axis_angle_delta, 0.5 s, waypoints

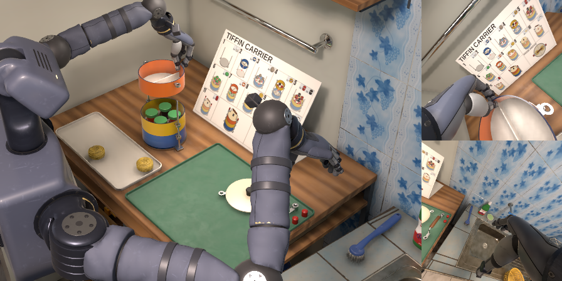R 569 -227 392, 0 0 -100, 100 0 0, 96, tips 15 -12 123, 21 106 124, 4 106 125, -13 107 122, -28 104 102. L 615 502 244, -19 -2 -98, -98 -9 19, 0, tips 16 -42 124, 21 -54 125, 8 -53 125, -12 -46 121, -28 -50 109. Base. Camera -93 -1064 1332, 36 69 -63, 88 -47 -1

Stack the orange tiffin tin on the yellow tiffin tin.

right position: 0.0 0.0 0.0
left position: -0.3 0.1 -2.8; rotation: 0.52 -0.52 -0.68 2.0; thumb: 0.5 -3.7 -2.4; index: -0.1 2.1 -1.1; middle: -0.3 1.3 -0.7; ring: 0.1 0.1 0.0; little: 0.0 0.0 0.0
